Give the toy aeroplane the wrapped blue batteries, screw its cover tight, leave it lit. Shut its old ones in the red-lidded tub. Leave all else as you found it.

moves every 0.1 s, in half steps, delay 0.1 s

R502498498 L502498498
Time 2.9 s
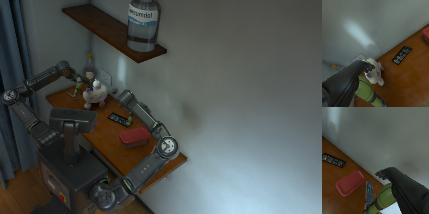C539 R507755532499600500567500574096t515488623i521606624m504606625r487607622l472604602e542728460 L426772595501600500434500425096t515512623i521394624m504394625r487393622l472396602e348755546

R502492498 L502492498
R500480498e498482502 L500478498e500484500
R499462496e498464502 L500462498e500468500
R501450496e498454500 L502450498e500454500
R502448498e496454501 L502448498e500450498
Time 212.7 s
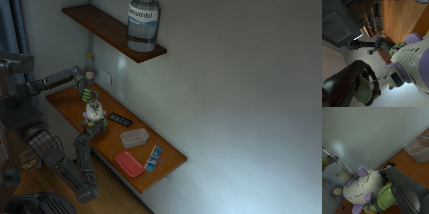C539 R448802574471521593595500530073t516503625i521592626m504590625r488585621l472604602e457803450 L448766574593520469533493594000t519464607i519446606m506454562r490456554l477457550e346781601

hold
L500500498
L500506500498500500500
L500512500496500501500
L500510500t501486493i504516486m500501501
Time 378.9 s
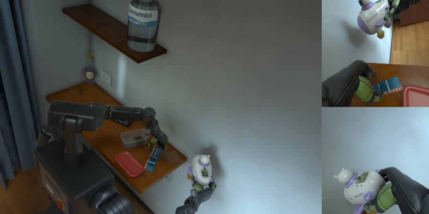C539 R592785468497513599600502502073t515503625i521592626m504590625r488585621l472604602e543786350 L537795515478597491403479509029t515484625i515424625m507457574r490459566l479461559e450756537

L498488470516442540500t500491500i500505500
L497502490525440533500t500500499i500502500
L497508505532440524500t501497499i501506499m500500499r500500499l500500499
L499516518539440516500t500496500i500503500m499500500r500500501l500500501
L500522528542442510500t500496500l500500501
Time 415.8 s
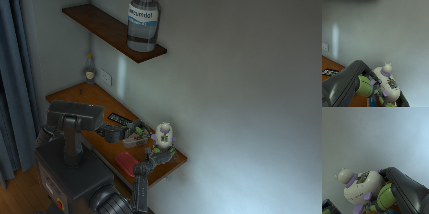C539 R546789522504515599600499496073t514503625i520592626m504590626r488585621l472604602e518811406 L524764517584554506493520402003t514467625i516443626m506456568r490459560l479460554e430766540

L554478498
L559490499
L554500498e541494488
L548504499e531496491
L528510498e515504494
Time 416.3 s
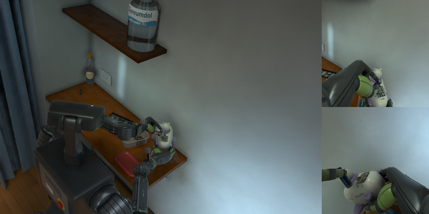C539 R546789522504515599600499496073t514503625i520592626m504590626r488585621l472604602e518811406 L538759517584554507496519402003t514467625i516443626m506456568r490459560l479460554e444764537

L510516499e499510496
L500512498e496508499
hold
hold
hold
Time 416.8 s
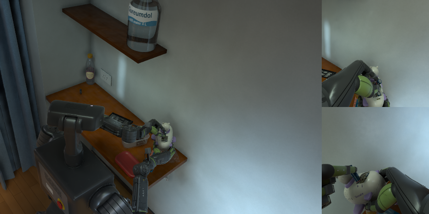C539 R546789522504515599600499496073t514503625i520592626m504590626r488585621l472604602e518811406 L542762518584554507496519402003t514467625i516443626m506456568r490459560l479460554e445766536

hold
R500496498
L497496496
hold
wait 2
L502500498502500500500
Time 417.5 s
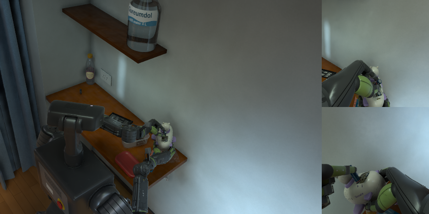C539 R546789522504515599600499496073t514503625i520592626m504590626r488585621l472604602e518811406 L542762517584554507496519402003t514467625i516443626m506456568r490459560l479460554e445765536

L502502498502502500500
L500504498
L498504498
L500502498
L499502496
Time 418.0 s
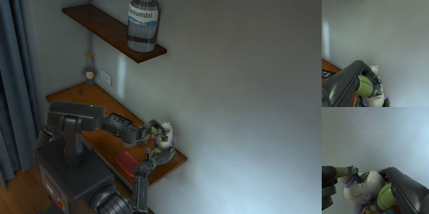C539 R546789522504515599600499496073t514503625i520592626m504590626r488585621l472604602e518811406 L542763517584554507495519402003t514467625i516443626m506456568r490459560l479460554e445766536

L503502493
L503500493500500498500
L500500498493500491500
L494500503485500484500
L491502505481500483500
